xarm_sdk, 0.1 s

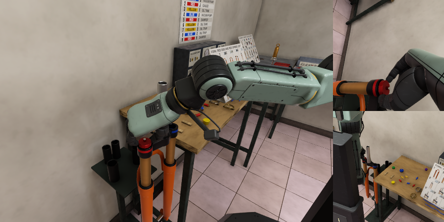R 516 204 305, 32 -39 -86, 77 63 0, 20, tips 20 29 149, 20 83 151, 8 53 89, -13 49 80. Base. Camera 300 551 622, 35 -80 -48, -91 -42 3
arm.set_servo_cartesian([515.6, 204.3, 304.8, -179.9, 30.1, 129.4])
arm.set_gripper_position(144)
arm.move_thumb(19.6, 29.3, 148.9)
arm.move_index(20.3, 83.3, 150.6)
arm.move_middle(8.1, 52.6, 89.1)
arm.move_ring(-13.2, 48.9, 79.8)
base.move(0.0, 0.0, 0.0)

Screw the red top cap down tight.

arm.set_servo_cartesian([516.3, 204.4, 304.1, -179.9, 30.1, 118.0])
arm.set_gripper_position(22)
arm.move_thumb(20.5, 43.2, 145.4)
arm.move_index(22.2, 67.3, 146.1)
arm.move_middle(8.1, 52.6, 86.6)
arm.move_ring(-13.2, 48.9, 76.8)
